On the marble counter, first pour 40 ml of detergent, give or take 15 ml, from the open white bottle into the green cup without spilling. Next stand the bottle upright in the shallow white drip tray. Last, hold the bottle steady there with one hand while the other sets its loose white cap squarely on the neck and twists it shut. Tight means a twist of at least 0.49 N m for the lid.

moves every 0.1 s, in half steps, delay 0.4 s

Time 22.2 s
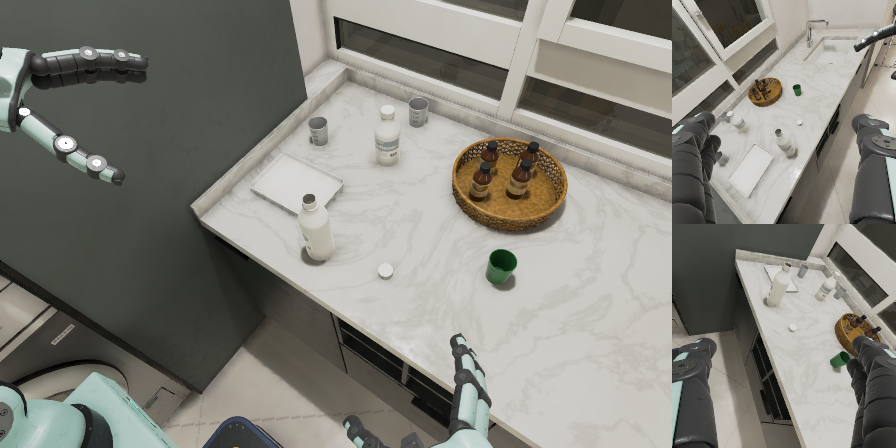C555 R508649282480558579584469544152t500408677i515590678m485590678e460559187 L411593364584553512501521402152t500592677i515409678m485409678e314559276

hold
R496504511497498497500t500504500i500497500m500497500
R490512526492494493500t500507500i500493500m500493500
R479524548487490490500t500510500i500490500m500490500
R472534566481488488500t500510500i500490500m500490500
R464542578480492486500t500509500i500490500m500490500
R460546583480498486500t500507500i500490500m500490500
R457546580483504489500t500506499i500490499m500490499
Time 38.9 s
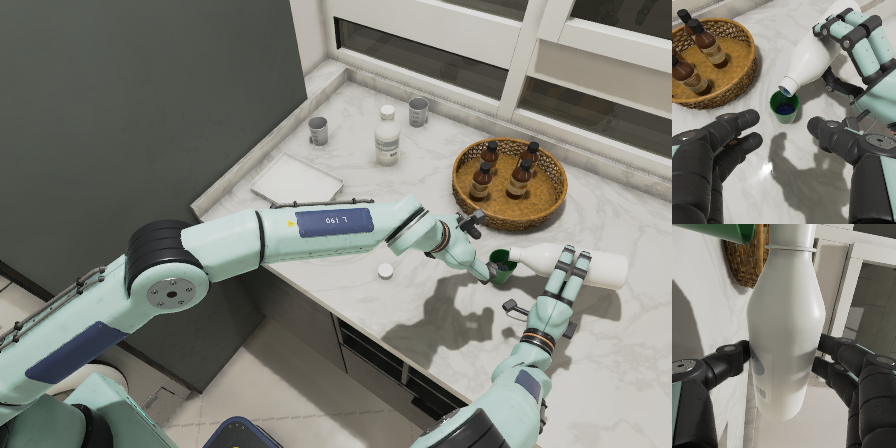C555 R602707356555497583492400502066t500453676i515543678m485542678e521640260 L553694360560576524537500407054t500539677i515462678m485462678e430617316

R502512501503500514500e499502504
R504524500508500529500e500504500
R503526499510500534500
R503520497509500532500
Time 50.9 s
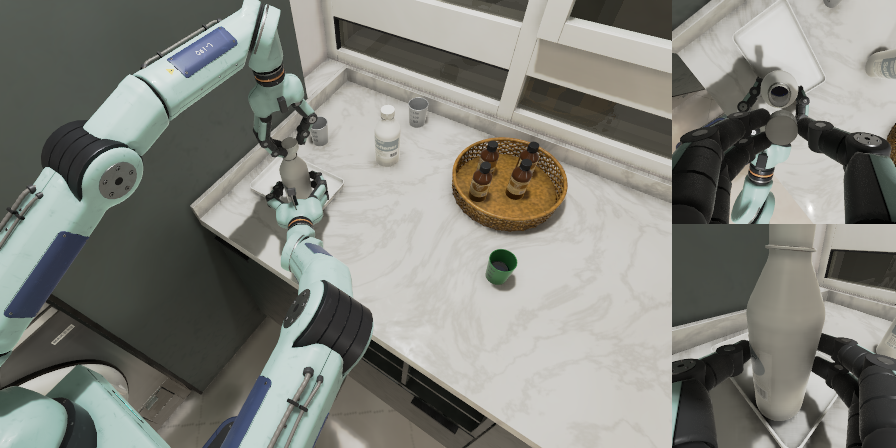C555 R450710428485527595599499515066t500454676i515543678m485542678e481632299 L453667424502600503590497544028t500526676i515475678m485475678e402601349

L492520514500494500500
L497518507
L501512503
hold
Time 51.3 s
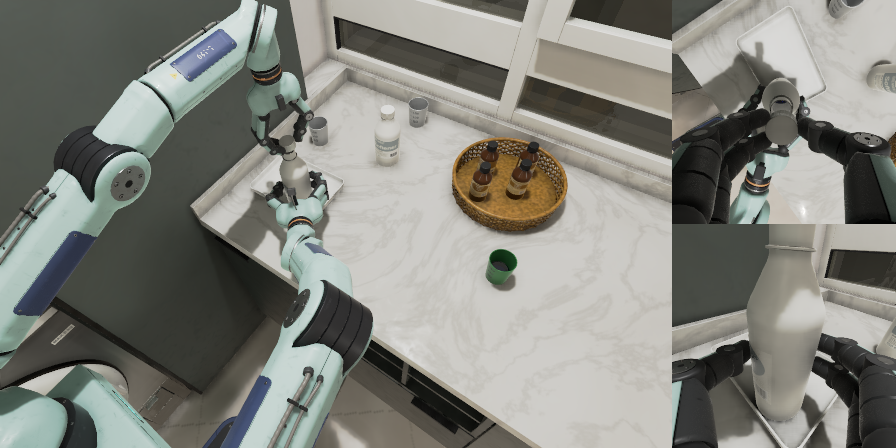C555 R450710428485527595599499515066t500453676i515543678m485542678e481632299 L451670429502600503587497549028t500526676i515475678m485475678e401608353

hold
hold
hold
L498502499
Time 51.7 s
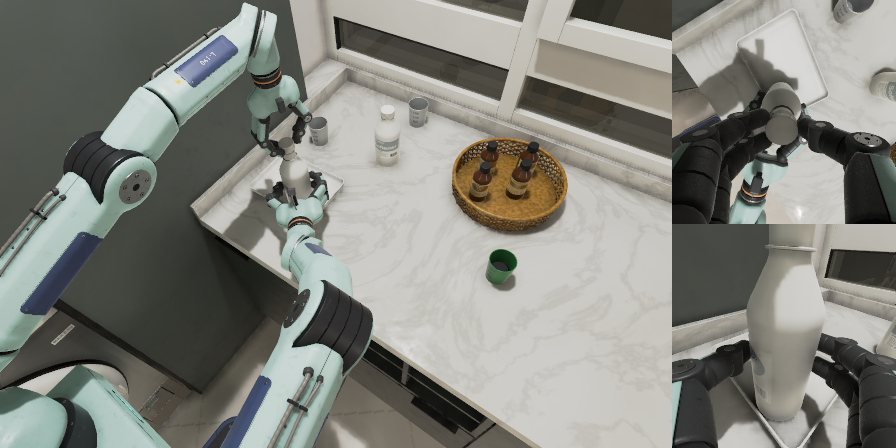C555 R450710428485527595599499515066t500453676i515543678m485542678e481632299 L450674431502600503586497551028t500526676i515475678m485475678e400611354

L498506499
L498508499
L500510500
L500510500
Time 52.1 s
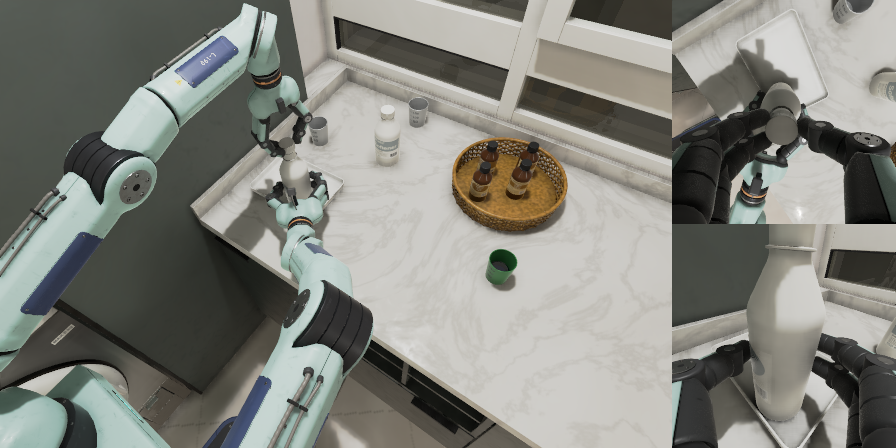C555 R450710428485527595599499515066t500453676i515543678m485542678e481632299 L450674431502600503586497551028t500526676i515475678m485475678e400611354

L501512498
L500514500
L500498500
Lt500493498i500508497
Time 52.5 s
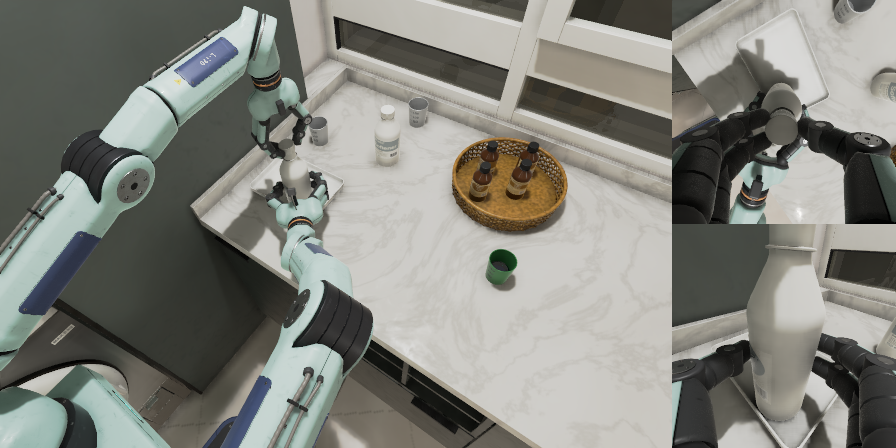C555 R450710428485527595599499515066t500454676i515543678m485542678e481632299 L450675431502600503586497551028t500526676i515475678m485475678e400610354

L500496500
hold
hold
hold
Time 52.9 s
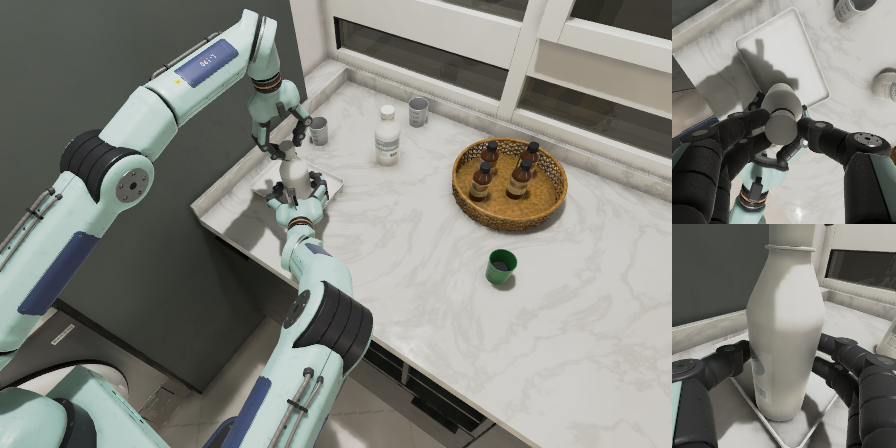C555 R450710428485527595599499515066t500453676i515543678m485542678e481632299 L450676431502600503586497551028t500525676i515475678m485475678e400610354

hold
L501498498
hold
L503500499
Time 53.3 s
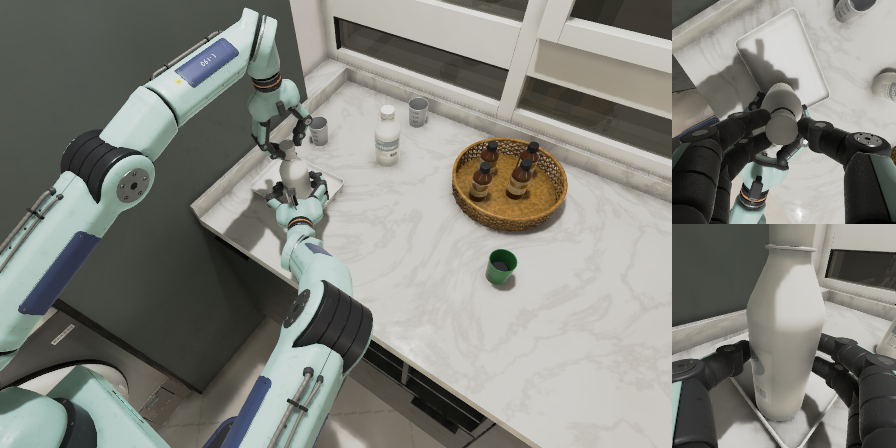C555 R450710428485527595599499515066t500453676i515543678m485542678e481632299 L450676431502600503586497551028t500526676i515476677m485475678e400610354

hold
L500504500
L498506499
L500508500
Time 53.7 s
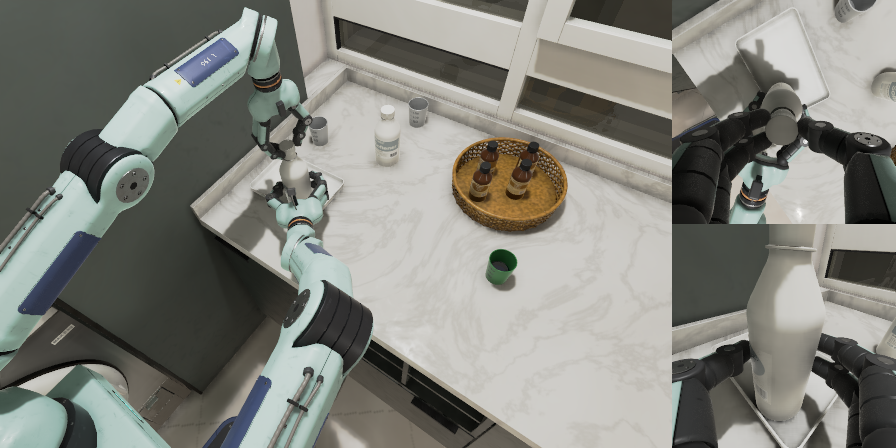C555 R450710428485527595599499515066t500453676i515543678m485542678e481632299 L450675430502600503586497551028t500526676i515476677m485475678e400610354

L500508500
L500510500
L501508498
L501508498
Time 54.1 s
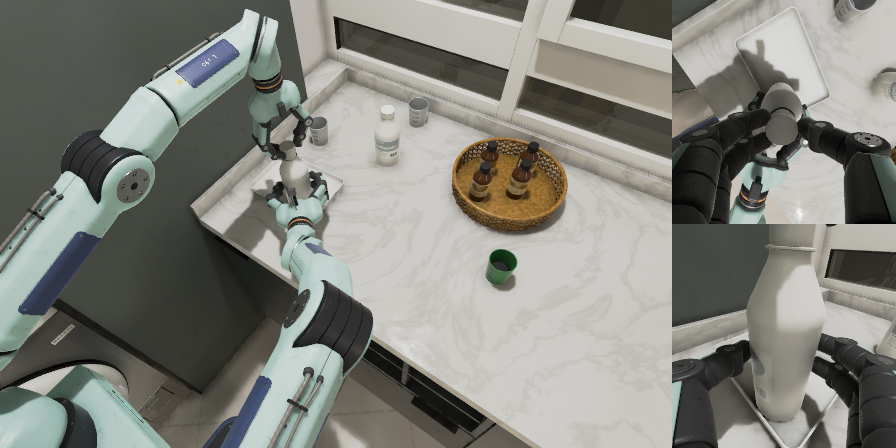C555 R450710428485527595599499515066t500453676i515543678m485542678e481632299 L450676430502600503586497551028t500526676i515476677m485475678e400610354

L500508500t500492498i500506499m500507498
L500512500
L500500500
hold
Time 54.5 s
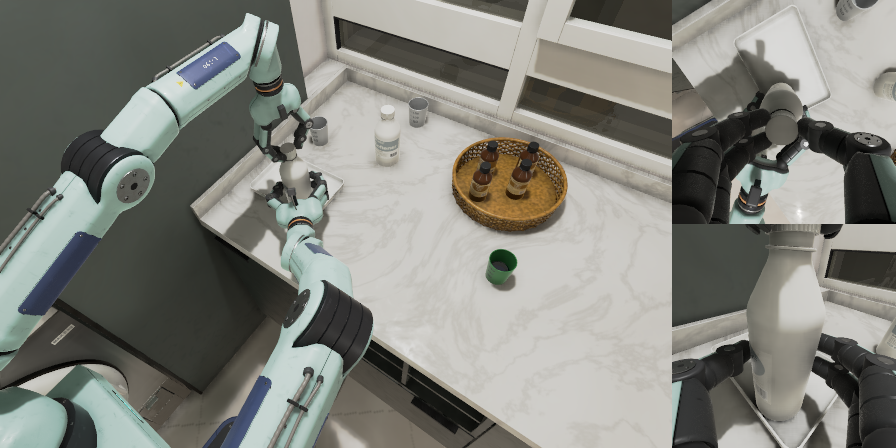C555 R450710428485527595599499515066t500453676i515543678m485542678e481632299 L450678430502600503586497551028t500526676i515476677m485476678e401610354

hold
hold
hold
hold
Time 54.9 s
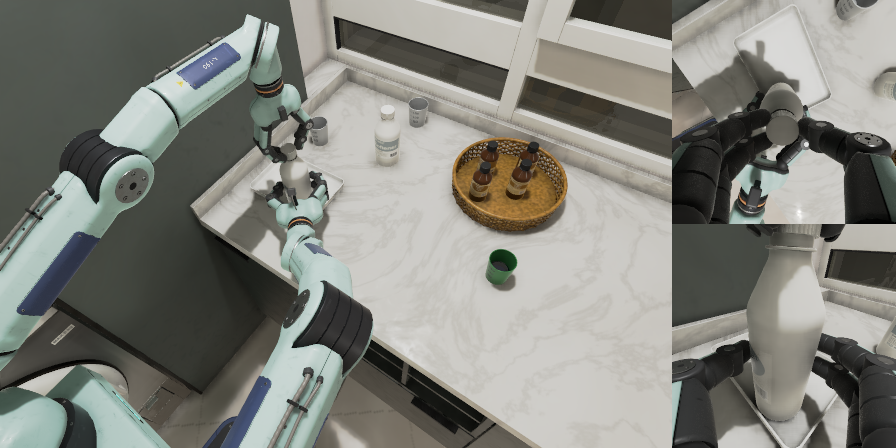C555 R450710428485527595599499515066t500454676i515543678m485542678e481632299 L450678430502600503586497551028t500527677i515476677m485476677e401610353

L500502500500516500500
L500502500499534502500t500486495i500510497m500510497
L500502500499558502500t500478492i500515495m500516495
L501504498499576502500i500516495
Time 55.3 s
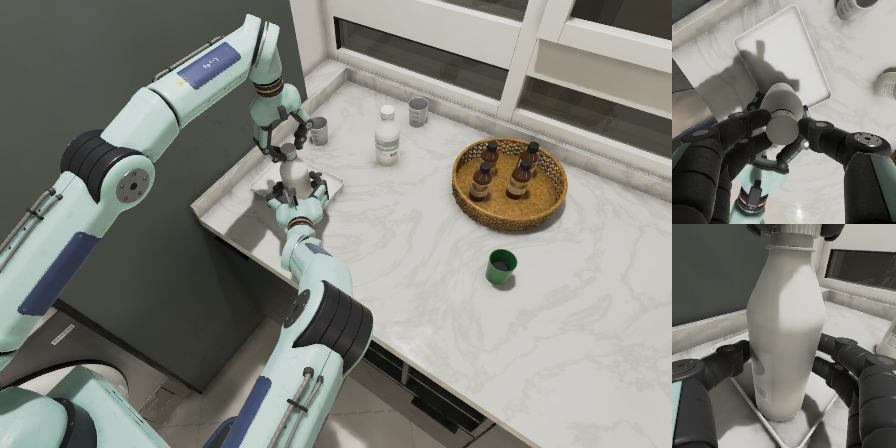C555 R450710428485527595599499515066t500454676i515543678m485542678e481632299 L450678430502600503586497551028t500526677i515476677m485476677e401610353

L501504498499586502500
L500504500502588501500
L498504499502588501500m500516494
L499504497501588503500
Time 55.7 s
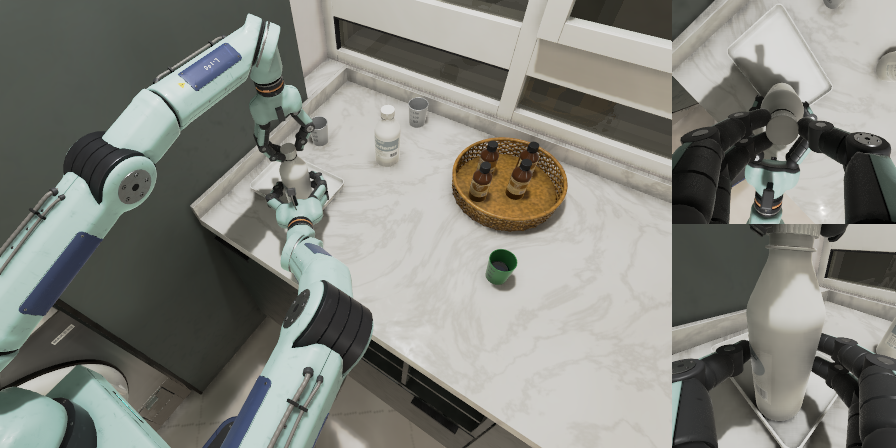C555 R450710428486527595599499515066t500453676i515543678m485542678e481632299 L450678430501600502595498530027t500526676i515476677m485476677e401611354

L498504499501588503500
L498504499501590503500
L496504499499590502500
L498504499499588502500
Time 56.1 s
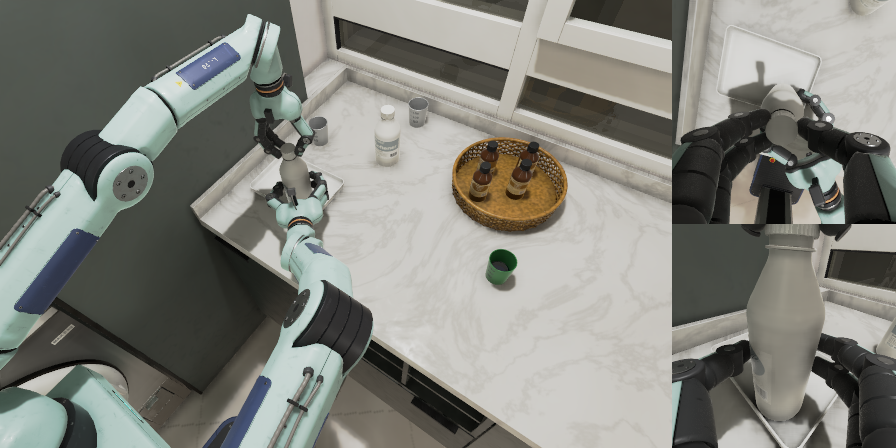C555 R450710428486527595599499515066t500453676i515543678m485542678e481632299 L450679430502600502595499468026t500525676i515476677m485476677e400610354

L497504501502588501500
L497504501502588501500
L497504501501588503500
L497504501501588503500
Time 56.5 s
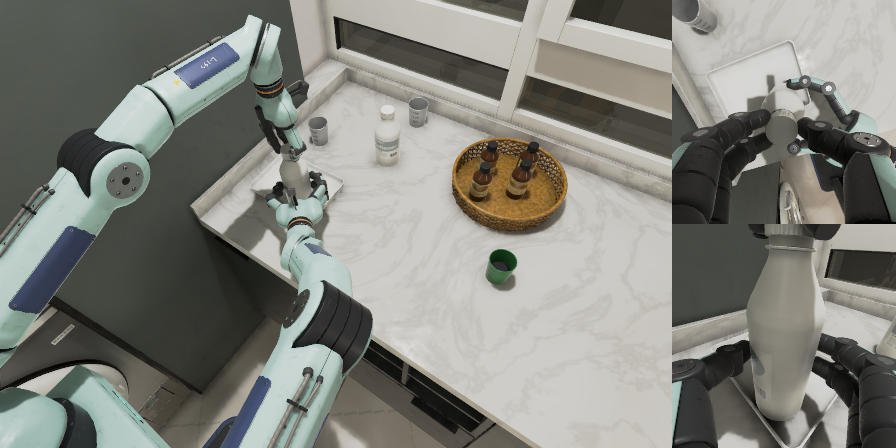C555 R450710428486527595599499515066t500453676i515543678m485542678e481632299 L450679429501600502556501417026t500525676i515476677m485476677e399610355

L497504501501588503500
L497504501502588501500
L499504502502588501500
L499504502501588503500
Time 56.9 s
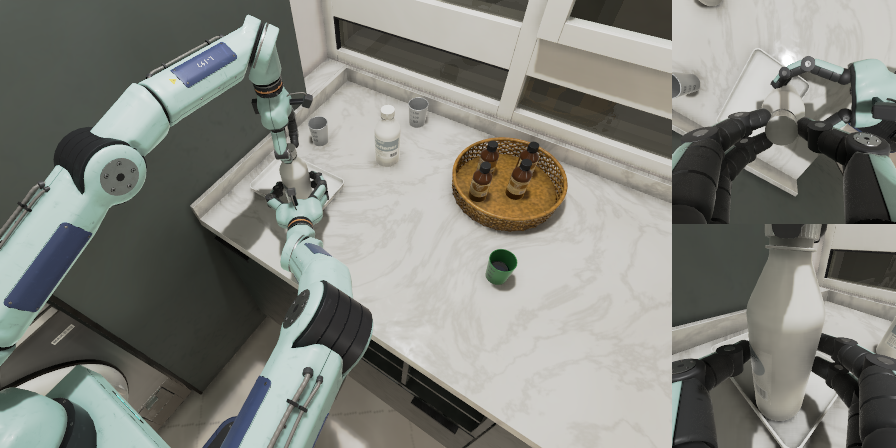C555 R450710428486527595599499515066t500453676i515543678m485542678e481632299 L449679430502600502495502400026t500525676i515476677m485476677e397609356

L499504502503586503500
L499504502504586501500
L499504502502586501500e489504511
L499504502501584503500e485516516
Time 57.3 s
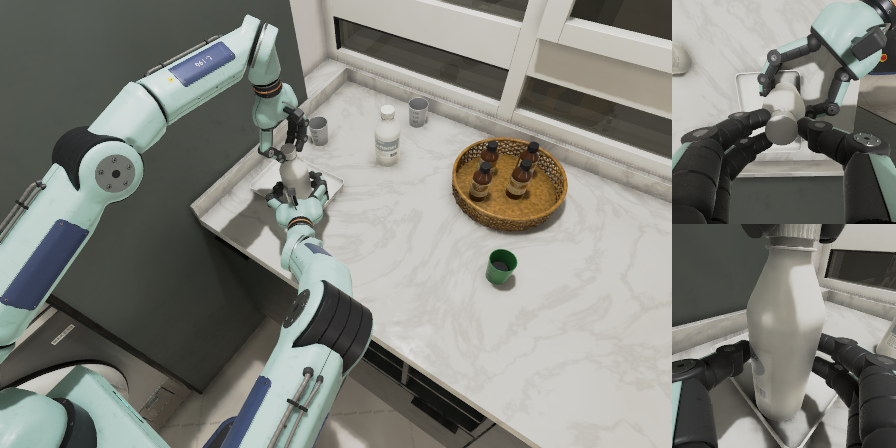C555 R450710428486527595599499515066t500453676i515543678m485542678e481632299 L449679430502600501436502423026t500525676i515476677m485476677e396609356

L500504504502584501500
L501504503502586501500e489510511
L501504503501586503500
L501504503501584503500
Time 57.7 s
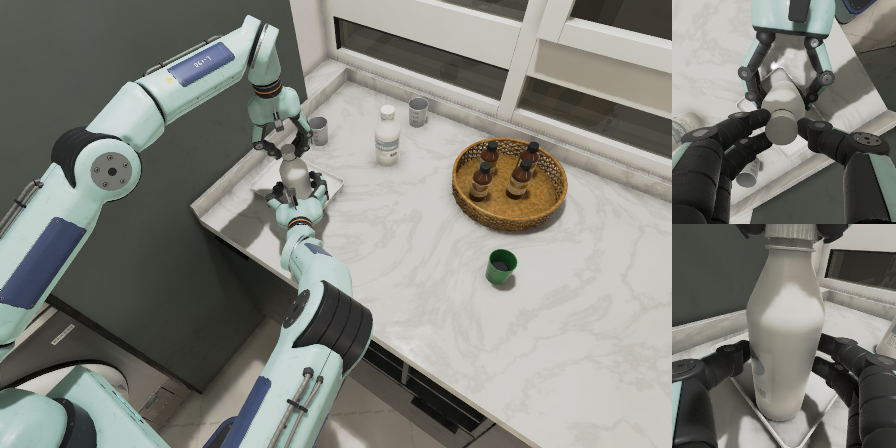C555 R450710428486527595599499515066t500453676i515543678m485542678e481632299 L449679430501600502403502476026t500525676i515476677m485476677e395610357

L502504501502578501500e493504508
L502504501502570501500
L501504503502562501500
L502504501502556501500
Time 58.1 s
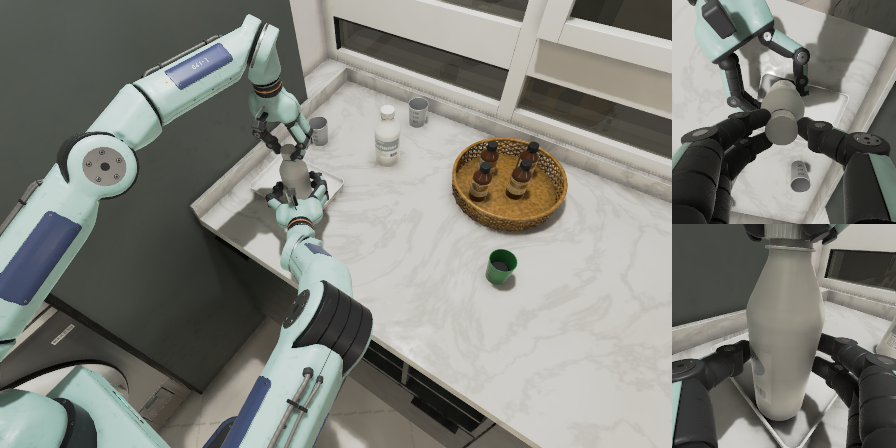C555 R450710428486527595599499515066t500453676i515543678m485542678e481632299 L449679430501600502407501537026t500525676i515476677m485476677e393613359

L502504501502550501500
L499504502500544500500
L499504502499538502500t500479492i500517495m500513496
Rt500525495i500483498 L501504503502530501500
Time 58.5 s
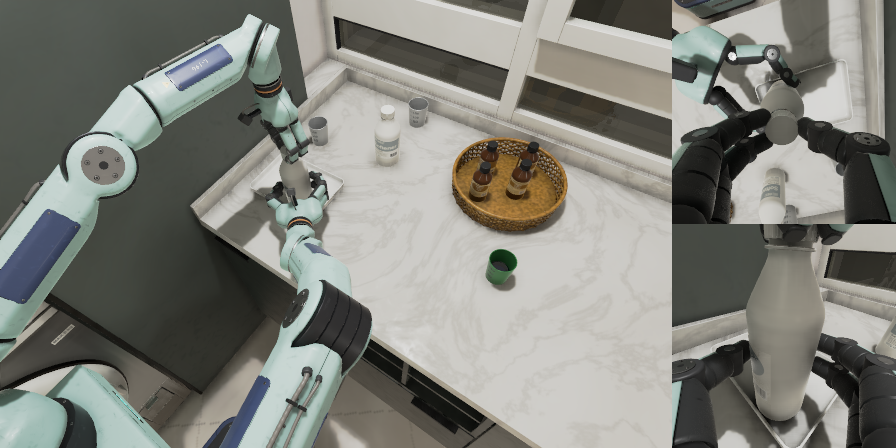C555 R450710428486527595599499515066t500453676i515543678m485542678e481632299 L449679431501600502437499578026t500525676i515476677m485477677e392613360

L502504501502518501500
hold
Li500519494m500512496
hold
